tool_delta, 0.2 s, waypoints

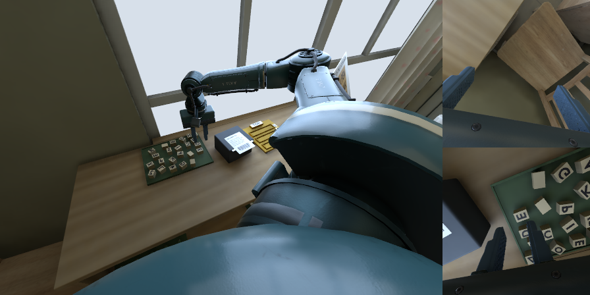R -79 419 472, 1 100 0, -95 1 -30, 30. L -507 242 124, 0 100 0, -65 0 -76, 110. Base. Head -50 45. Camera 1292, 0 71 71, 100 0 0

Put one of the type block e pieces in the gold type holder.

R500509540500500484500 L500500500500500500500 B500500500 E501500
